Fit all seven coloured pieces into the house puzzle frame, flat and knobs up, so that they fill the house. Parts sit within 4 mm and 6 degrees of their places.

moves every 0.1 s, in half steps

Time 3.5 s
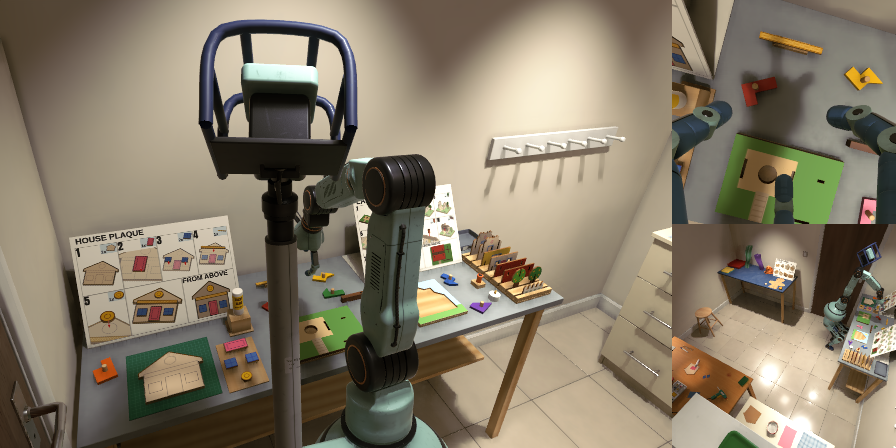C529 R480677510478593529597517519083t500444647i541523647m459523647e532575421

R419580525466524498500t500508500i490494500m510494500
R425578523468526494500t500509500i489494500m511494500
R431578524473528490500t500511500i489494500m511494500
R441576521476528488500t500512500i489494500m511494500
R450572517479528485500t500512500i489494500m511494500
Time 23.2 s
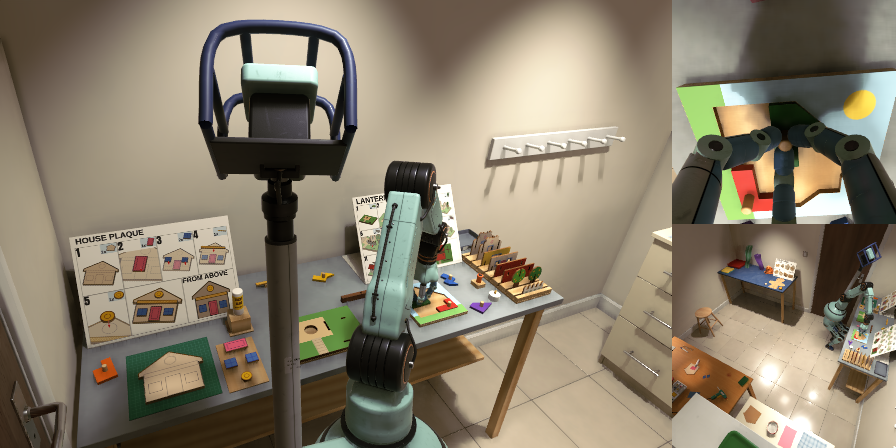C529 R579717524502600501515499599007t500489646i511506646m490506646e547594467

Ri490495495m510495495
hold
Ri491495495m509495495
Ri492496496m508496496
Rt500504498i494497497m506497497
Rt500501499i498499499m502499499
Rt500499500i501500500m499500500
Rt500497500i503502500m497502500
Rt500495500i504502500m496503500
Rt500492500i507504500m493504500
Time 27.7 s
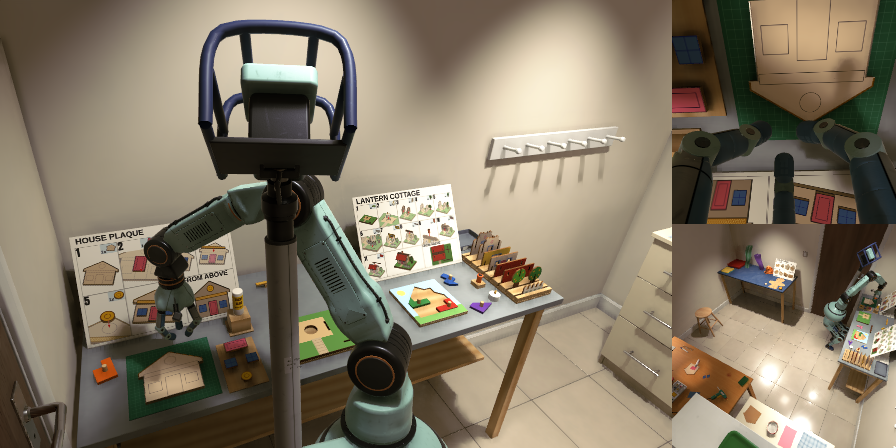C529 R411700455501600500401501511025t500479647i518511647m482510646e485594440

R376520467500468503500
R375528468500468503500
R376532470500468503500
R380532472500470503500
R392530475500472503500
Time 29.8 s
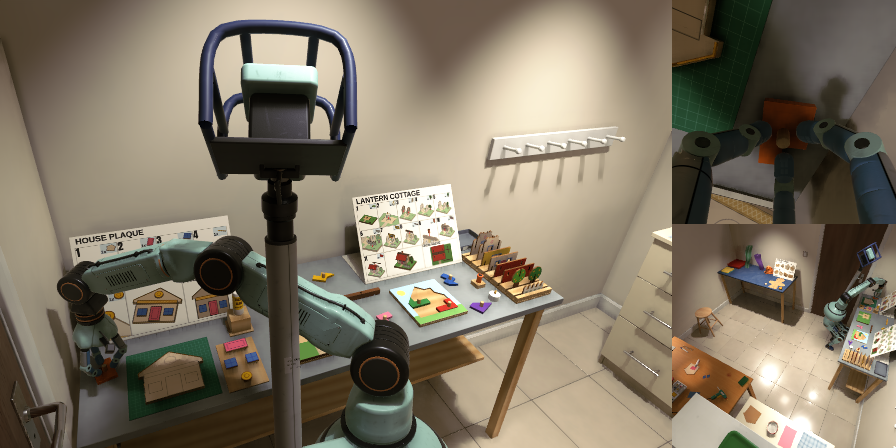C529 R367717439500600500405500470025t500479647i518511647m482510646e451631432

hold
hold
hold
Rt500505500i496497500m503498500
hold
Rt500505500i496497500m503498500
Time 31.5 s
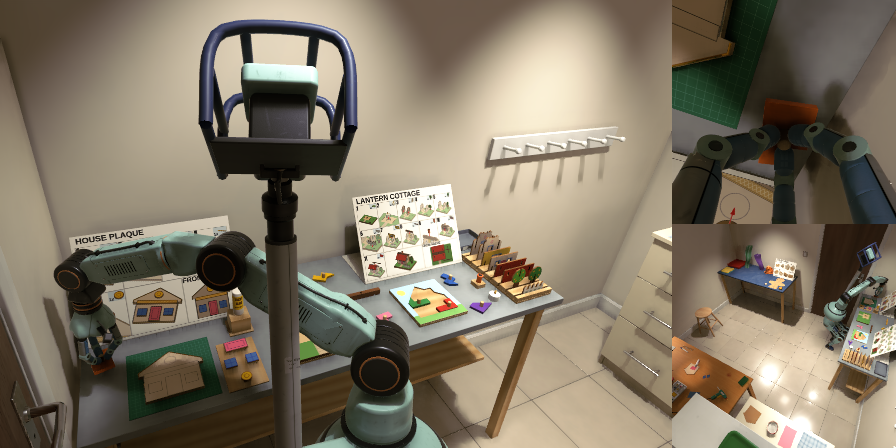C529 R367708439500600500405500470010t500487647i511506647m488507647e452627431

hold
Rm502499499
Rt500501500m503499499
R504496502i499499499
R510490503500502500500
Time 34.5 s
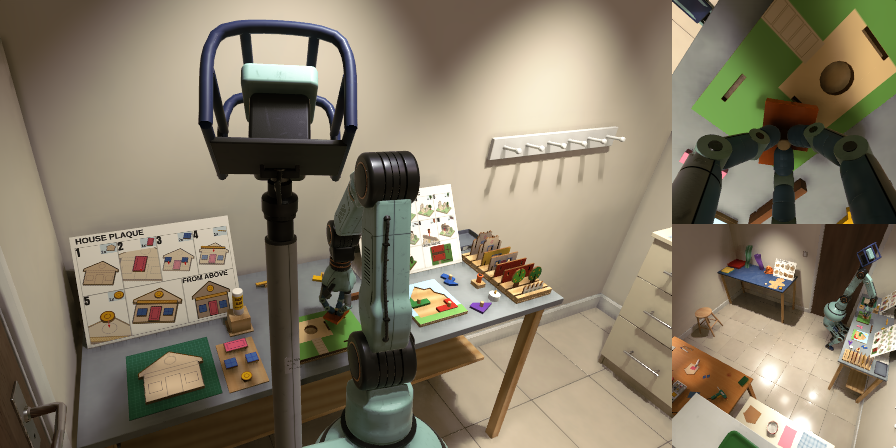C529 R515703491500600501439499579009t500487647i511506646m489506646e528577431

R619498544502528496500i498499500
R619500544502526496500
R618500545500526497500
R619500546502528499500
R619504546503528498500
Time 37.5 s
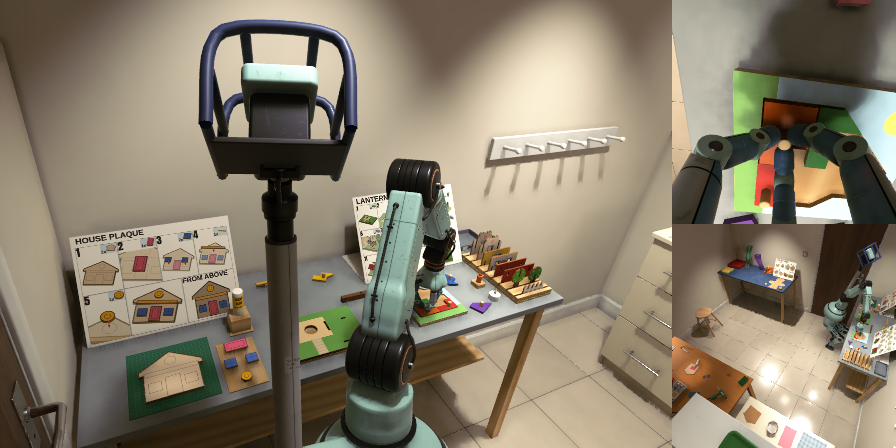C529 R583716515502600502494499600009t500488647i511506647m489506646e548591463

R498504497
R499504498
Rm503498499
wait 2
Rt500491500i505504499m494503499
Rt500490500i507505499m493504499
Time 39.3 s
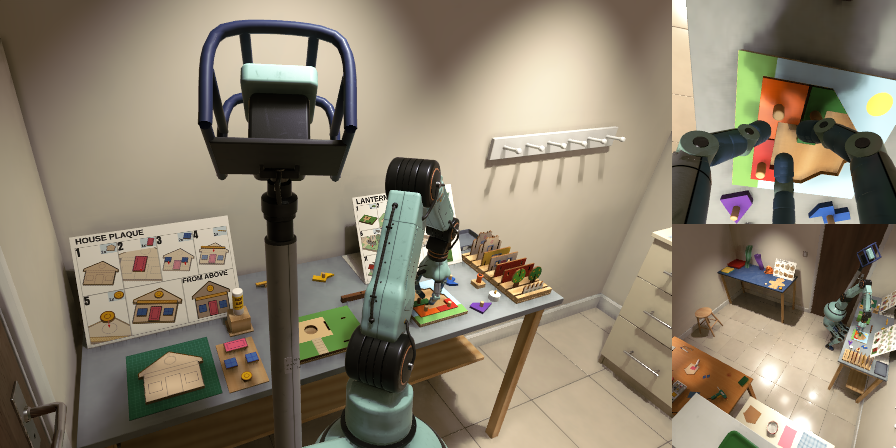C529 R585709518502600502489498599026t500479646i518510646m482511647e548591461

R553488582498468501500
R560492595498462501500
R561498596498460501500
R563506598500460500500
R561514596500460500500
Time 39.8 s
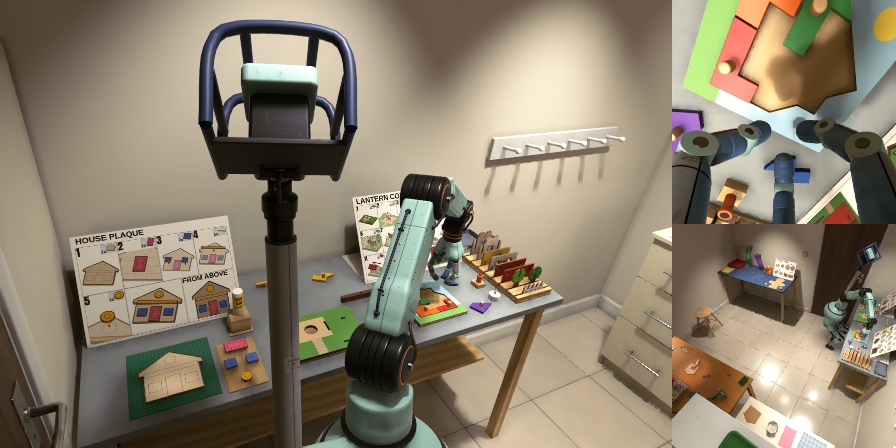C529 R600707542500600500458500591026t500479646i518510646m482511647e560607477

R555518588500464500500
R549520576503470500500
R536518555503478500500
R518512531502486499500
R508506514
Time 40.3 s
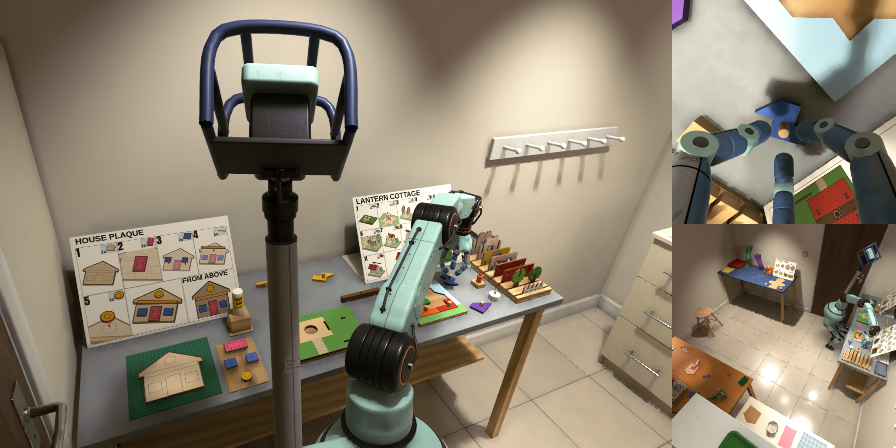C529 R612712562500600499433501575026t500479646i518510646m482511647e571630488

hold
hold
hold
R498516501
R500532503
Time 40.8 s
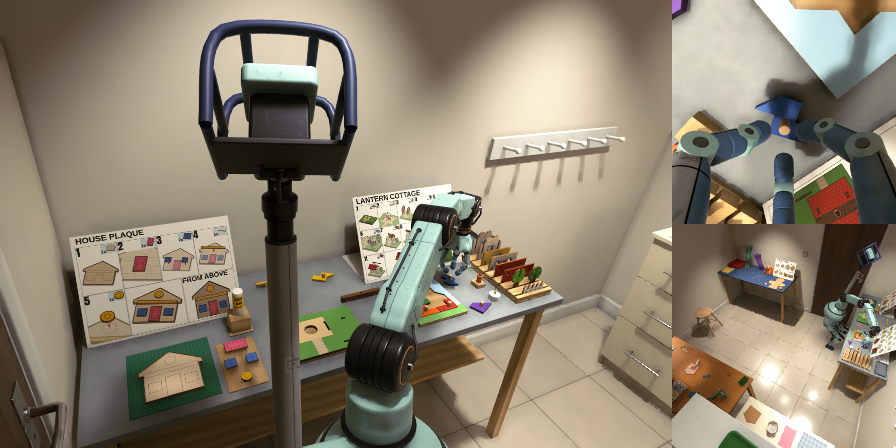C529 R613712563500600500433501574026t500479646i518510646m482511647e571631489

R500534500
R500524500
R500514500
hold
hold
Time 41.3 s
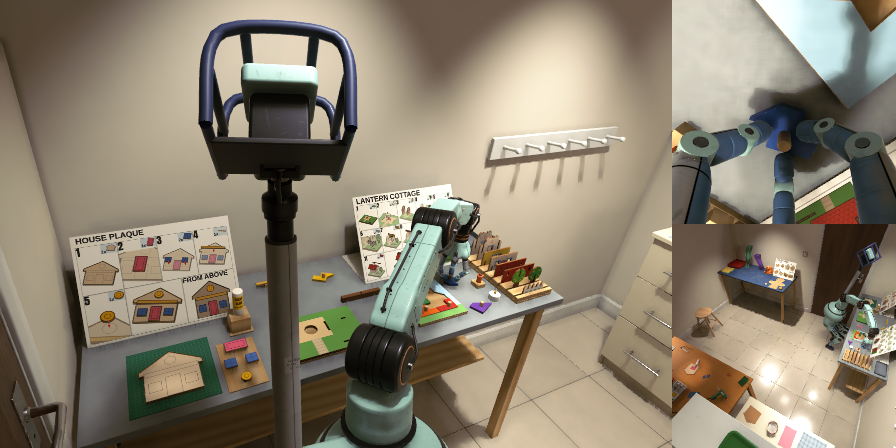C529 R613719563500600500433501574026t500479646i518510646m482511647e571633490

hold
Rt500505500i496498500m504498500
hold
Ri496498500m504497500
Rt500505500i496498500m505497500
Rt500501500i499499500m501499500
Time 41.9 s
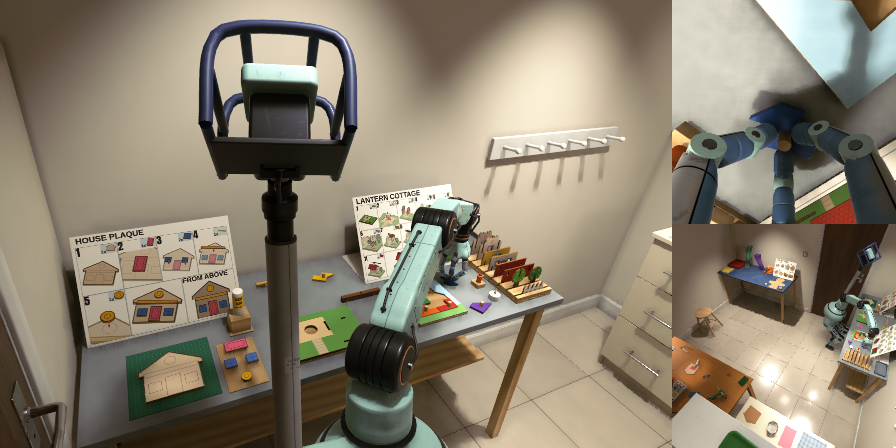C529 R613719563500600500433501574016t500484646i514508647m486508647e571633490

Rt500504498i494497497m506497497
Rt500502500i498499500m502499500
Rt500504499i495497498m505497498
Rt500506498i492495496m509495496
Rt500509495i488493492m513493492
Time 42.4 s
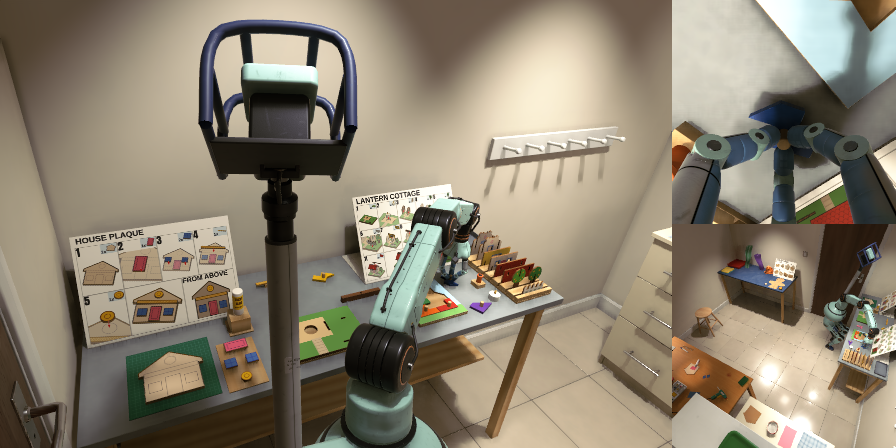C529 R613719563500600500433501574008t500487646i511506646m490506646e571633490

R500494500i489494493
R500482500m511494494
R499470498m511494494
R499460498500504500500
R496458495500516500500m511494493
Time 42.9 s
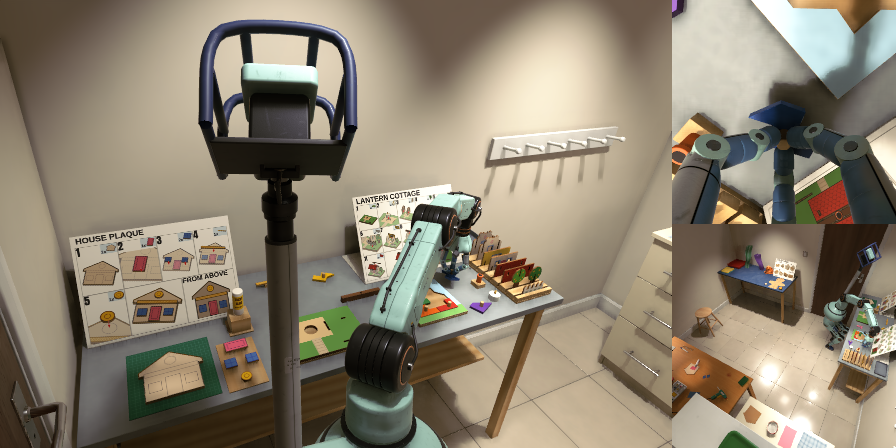C529 R613713563500600500434500575007t500488645i510506645m490505645e571630489

R494462489500534500500
R493470483500552500500
R490472480501568502500
R488476477500578503500
R488484477498582501500
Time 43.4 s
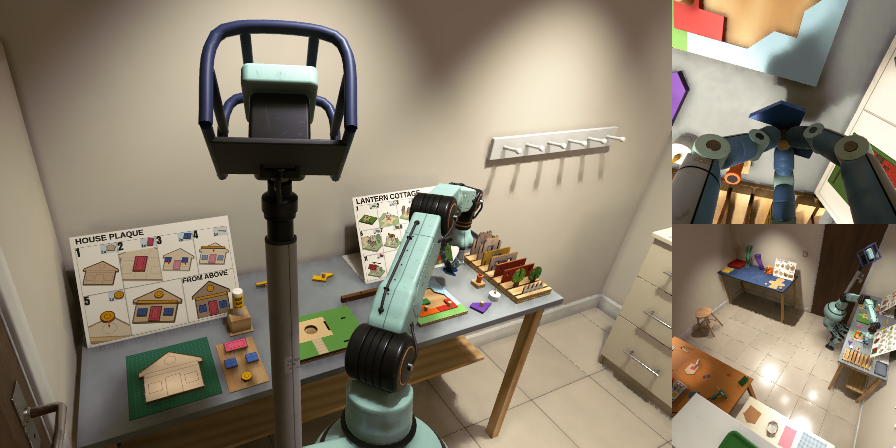C529 R610704557500600500489500599006t500488645i510506645m491505645e568621484

R488492477498584501500
R487496475500584500500
R488498474500582500500
R487500475498582501500
R488502477498582501500
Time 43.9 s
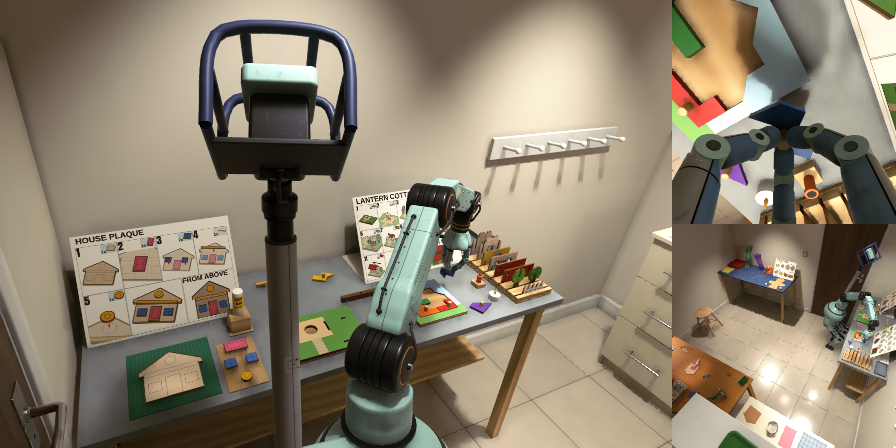C529 R607703551500600500557500582006t500488645i510506645m491505645e564613480

R488500477500582500500
R487500475500584500500
R487500475498584501500
R488500477498582501500
R488500477500582500500
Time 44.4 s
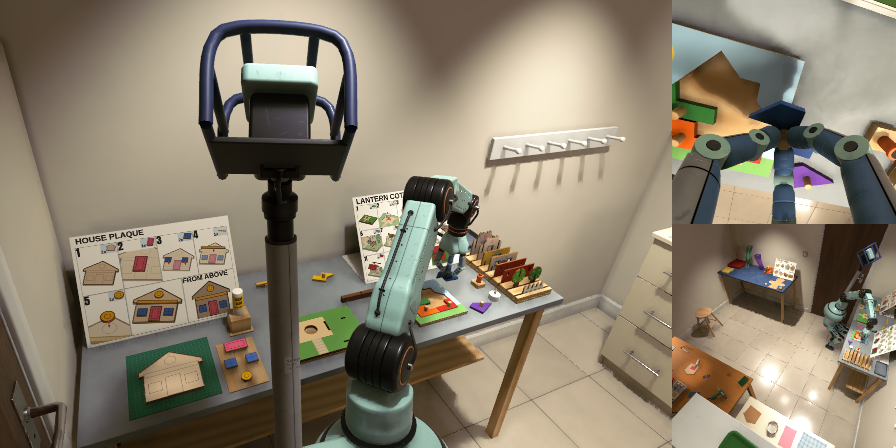C529 R603703545500600500598500519006t500488645i510506645m491505645e561607476

R488500474500584500500
R487500475498584501500
R488502477498582501500
R487504475500584500500
R487508475499584498500
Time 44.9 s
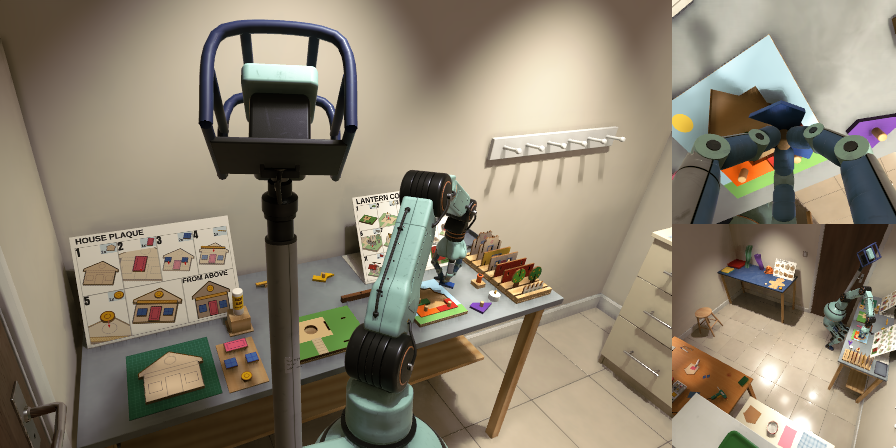C529 R600704537500600500577500436006t500488645i510506645m491505645e558601472

R488512477500582500500
R489518478500574500500
R491520482498562501500
R493518488498546501500
R495512494500528500500
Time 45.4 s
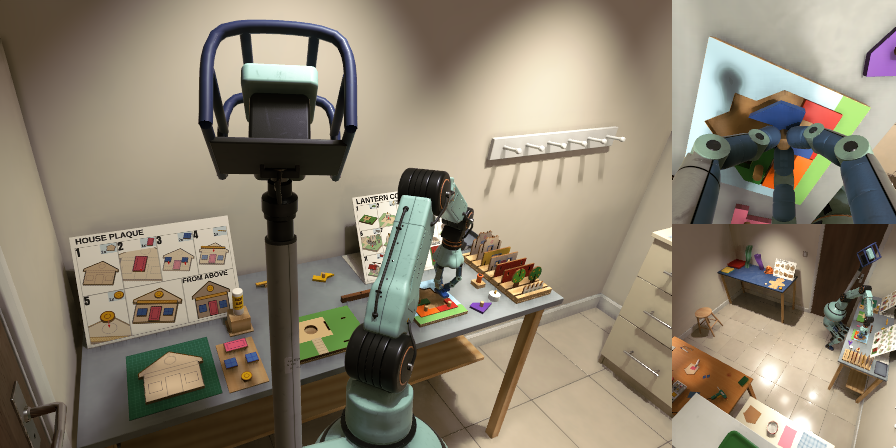C529 R597708533500600500530500405006t500488645i510506645m491505645e556599471

R498506497500512500500
hold
hold
hold
R500510500
R499520498
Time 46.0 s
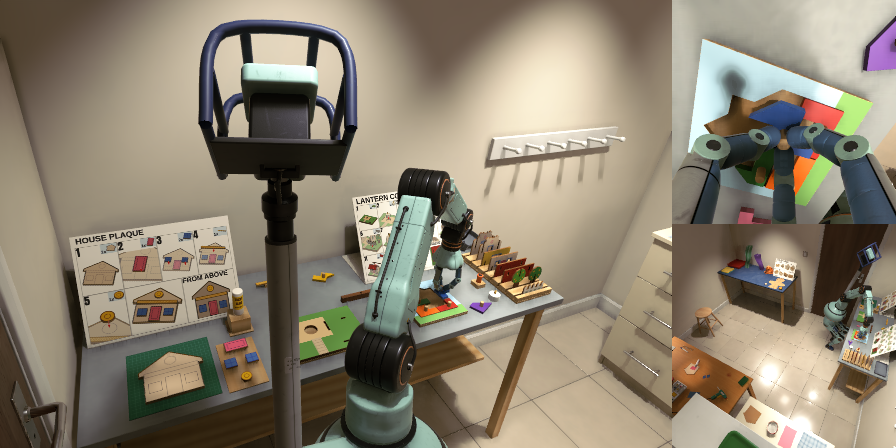C529 R597709532500600500527500404006t500488645i510506645m491505645e556600471

R499524498
R500520500
R501516502
R500512500
R500508500
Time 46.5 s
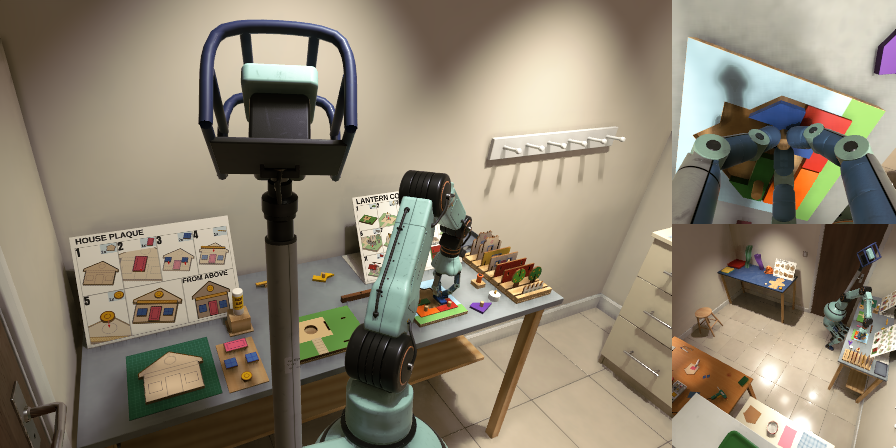C529 R597715532500600500527500404006t500488645i510506645m491505645e557602473

R500504500t500509496i491494495m510493494
R502506499
R502510499
R503508500
R504504502
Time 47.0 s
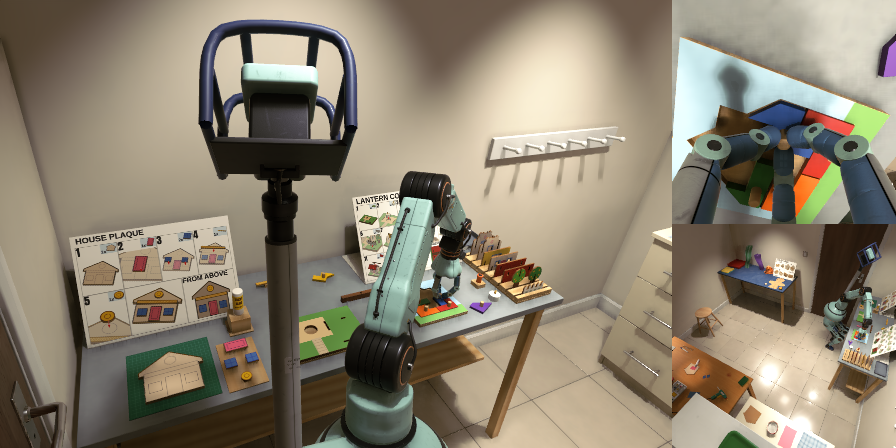C529 R597717532500600500527500404006t500488645i510506645m490505645e558602473

hold
R503504500
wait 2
Rt500507496i493495496m508495495
Rt500502499i497498499m503498499
Rt500499500i501501500m499500500
Rt500497500i503502500m497501500
Rt500495500i505503500m496502500
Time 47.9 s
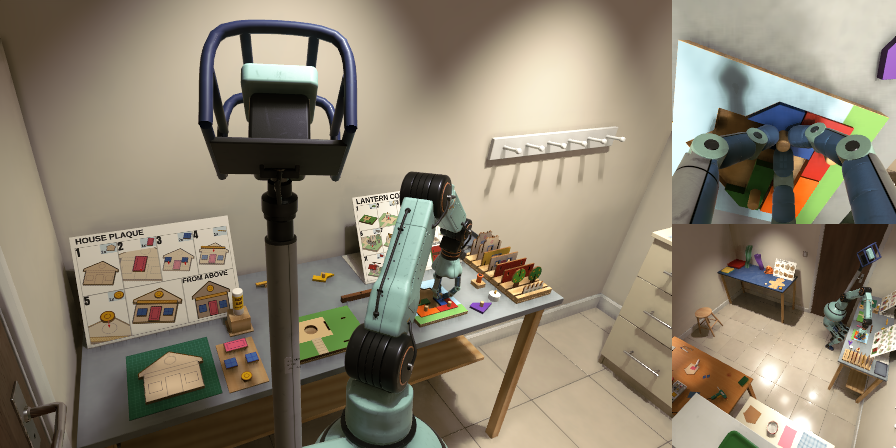C529 R598717532500600500527500404011t500486646i511507645m488506646e558603474

Rt500493500i507504500m494504500
Rt500494501i505503501m494504501
Ri504502501m496503501
R500498500
R500490500
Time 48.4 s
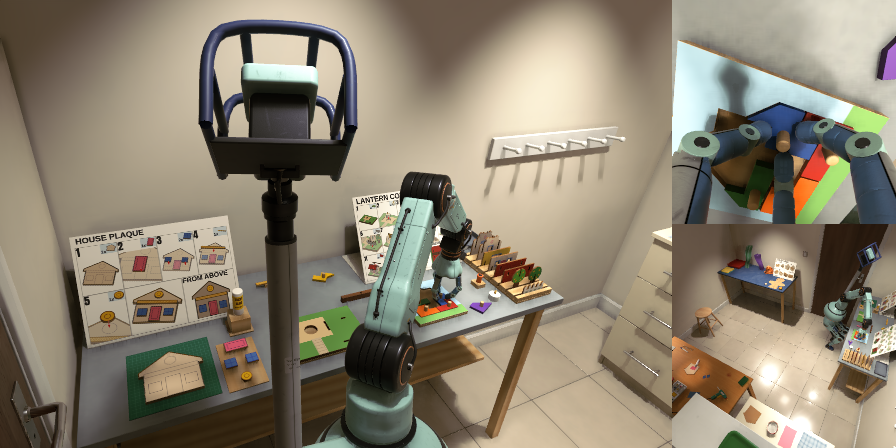C529 R598717532500600500527500404024t500479646i517510646m482510646e558603474

R500478500
R504470499
R513466498500498500500
R538474494500494500500
R564484490500492500500
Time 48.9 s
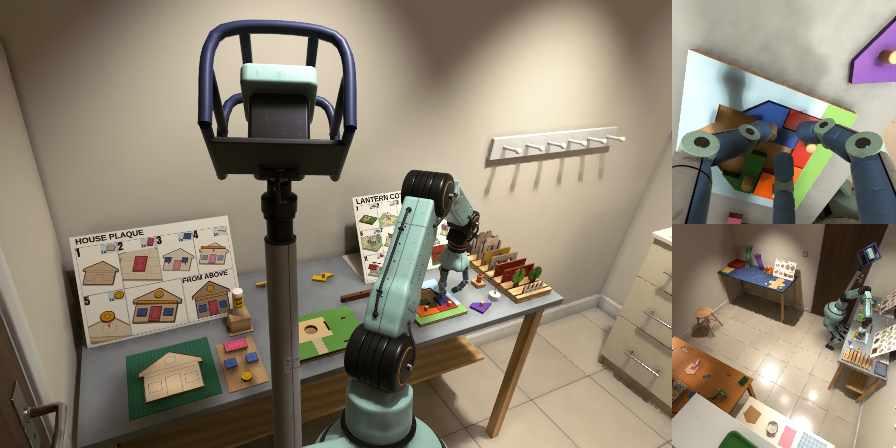C529 R604709531500600500530500405025t500479646i518510646m482510646e559601471

R591494485500488500500
R606502482500486500500
R600510484500486500500
R582514487500488497500
R553512491500494497500
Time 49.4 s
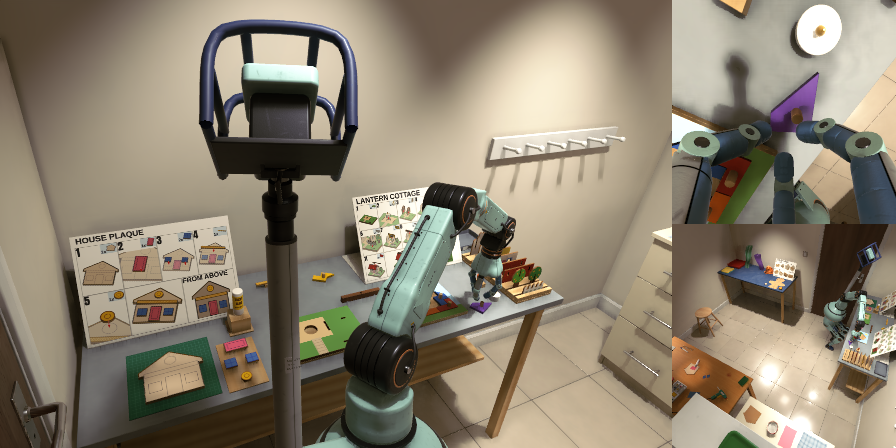C529 R627711528500600500540500408025t500479646i518510646m482510646e573608472

R526508495500496500500
R509504498500498500500
hold
hold
R500516503
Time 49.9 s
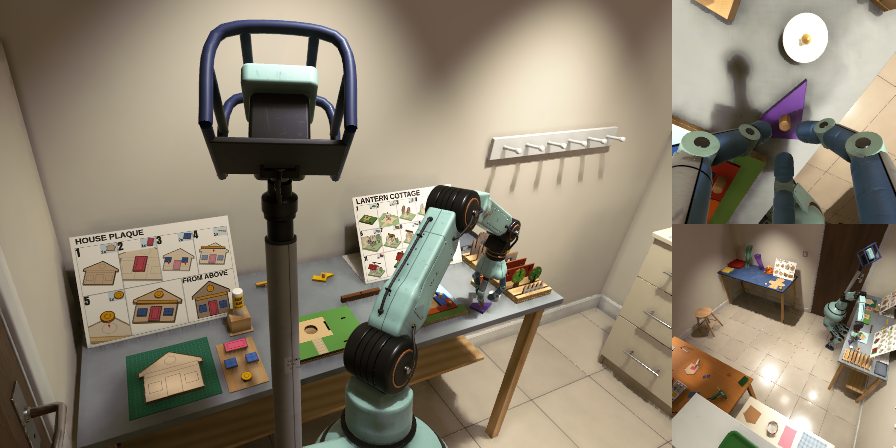C529 R631712527500600500542500409025t500479646i518510646m482510646e575610472

R502532503
R502532503
R501524502
R500512500
hold
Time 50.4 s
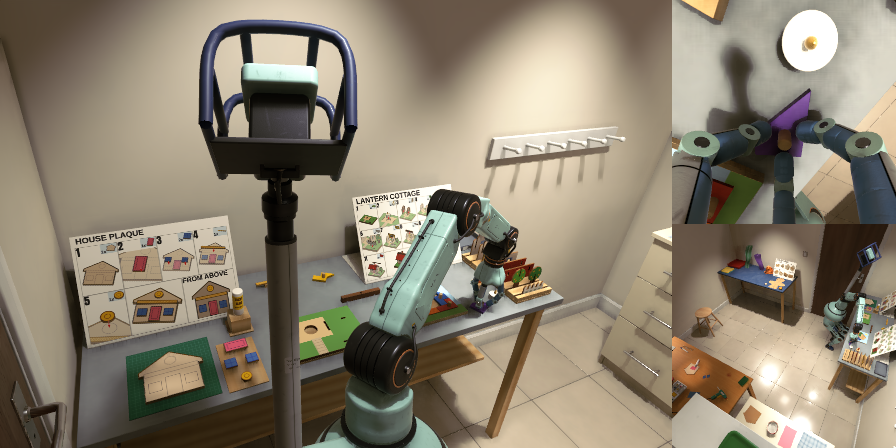C529 R631719527500600500542500409025t500479646i518510646m482510646e577613474

hold
Rt500505500i497498500m504498500
hold
Rt500505500m504498500
Rt500505500i497498500m504497500
Ri497498500m504498500
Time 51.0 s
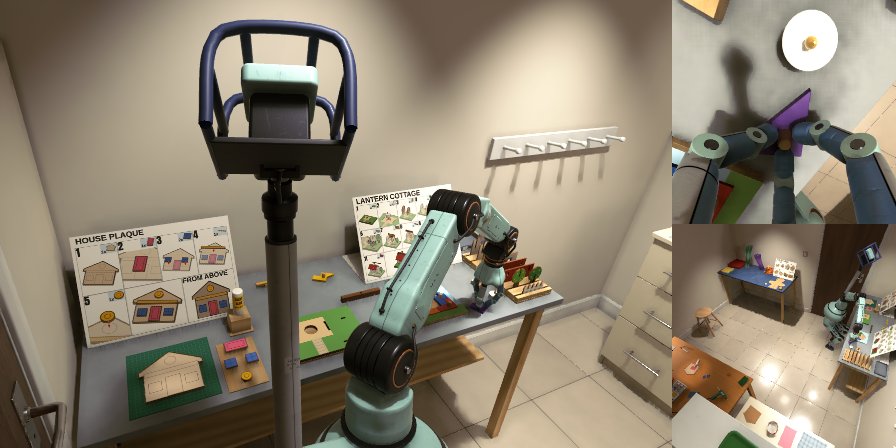C529 R631719527500600500542500409014t500486647i514508646m487507647e577613474

Ri497498501
Ri499500499m502499499
Rt500505498i495497497m506496497
Rt500509496i490495494m510494494
R500490500m510494494
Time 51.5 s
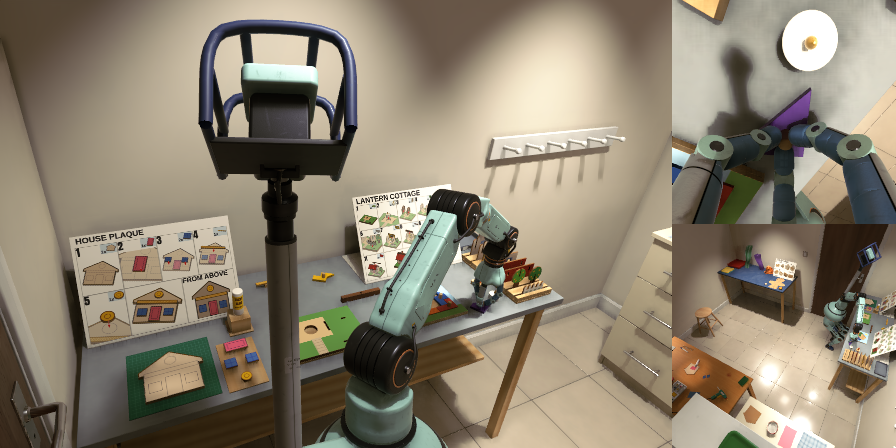C529 R631719527500600500542500409008t500489646i512507645m490506646e577613474

R497476500
R496464501500498500500t500506497m509495495
R488458501500492500500i492496496m508495496
R468460504500480500500
R444466509500466500500i493496497
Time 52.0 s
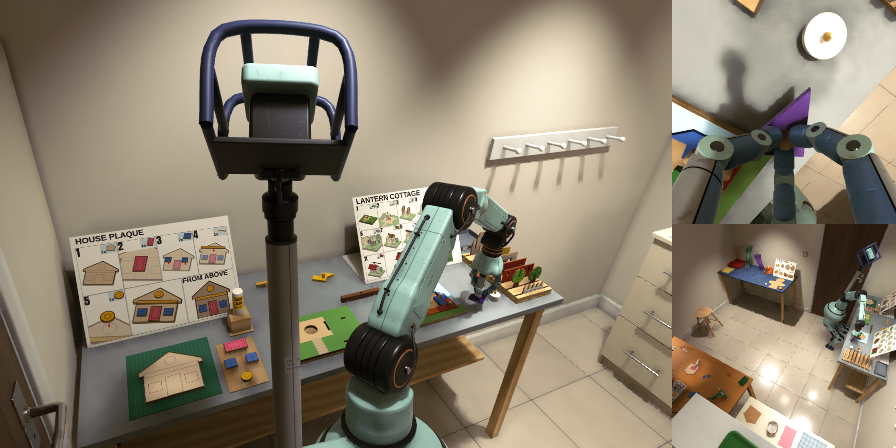C529 R626708528500600500551500414007t500489646i511507645m491506646e572608471

R421470514500450500500t500505497m507496496
R405474516500438500500
R397484516500434500500t500505498i494497497
R394494518498432501500
R396506517498434501500t500506497i493496496
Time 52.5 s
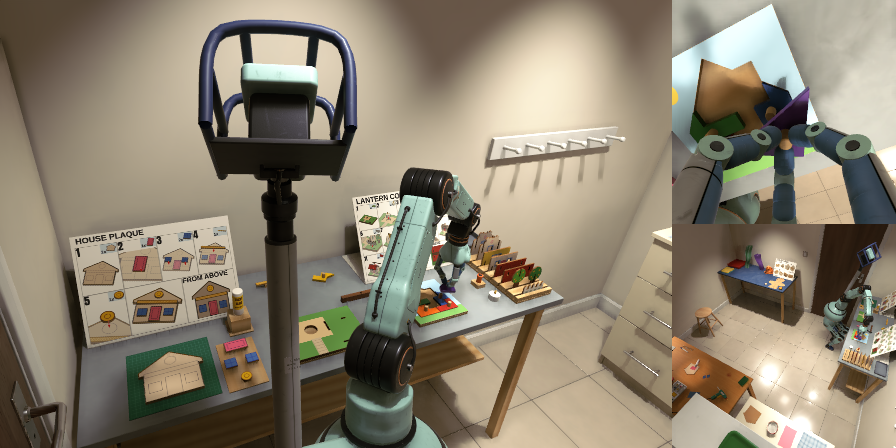C529 R602704532501600500588499452007t500489646i512506646m491506646e557599469

R400516516498436501500
R413520514500444500500t500505498i494497497m506497497
R430522512501454502500t500504498
R456514508500472503500
R478508504500486503500
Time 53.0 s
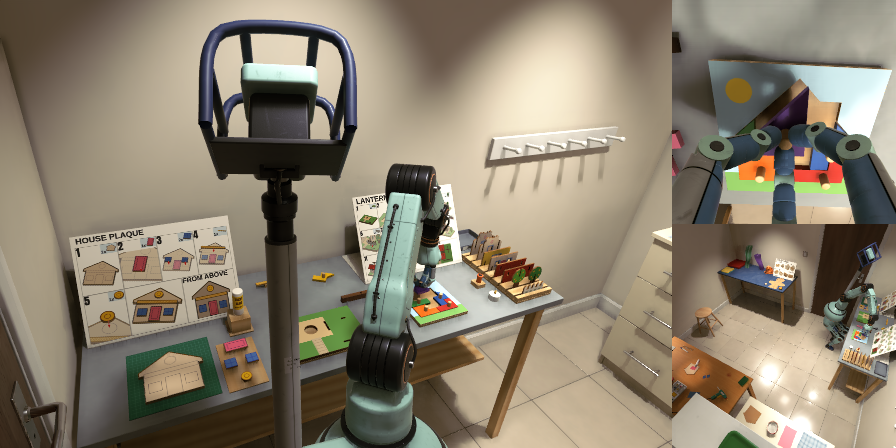C529 R580709535500600500600500498007t500489646i512506645m491506646e548597470

R493504500
hold
hold
hold
R499508498500508500500
R498518497500514503500
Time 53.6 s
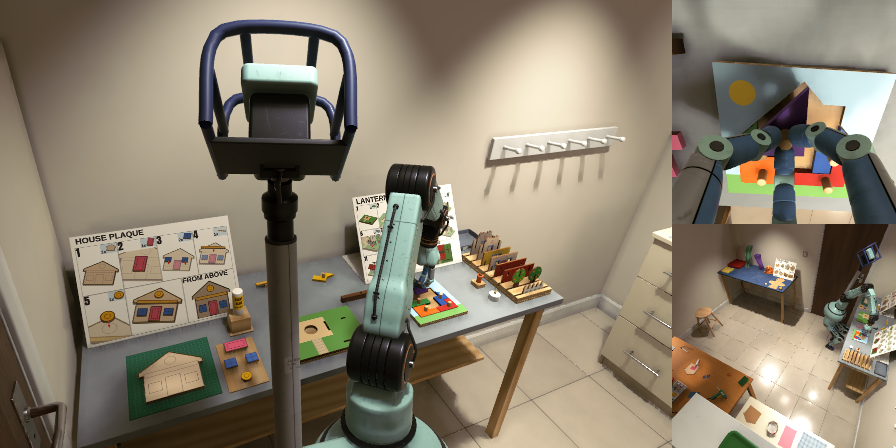C529 R579709535500600500600500499007t500489646i512506645m491506646e548597470

R499522498
R500520500
R500518500
R500512500
R500506497
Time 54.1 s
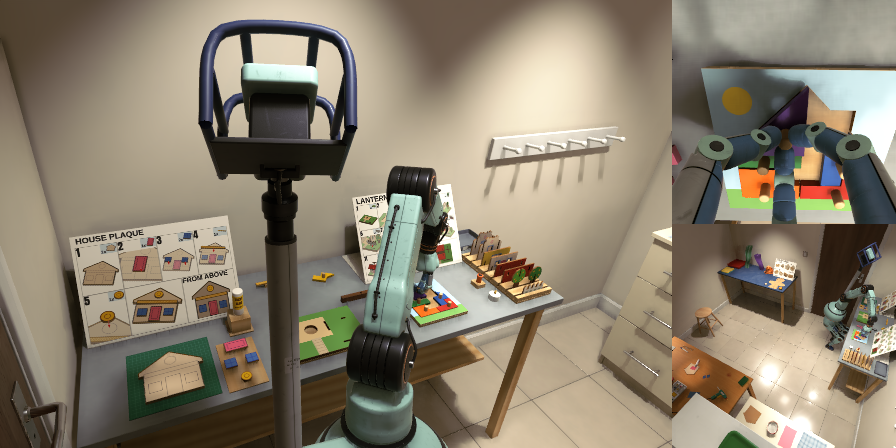C529 R579715535498600500600502493007t500489646i512506645m491506646e549599472

R501504494
R502506496
R502510499
R498508501
R496504501
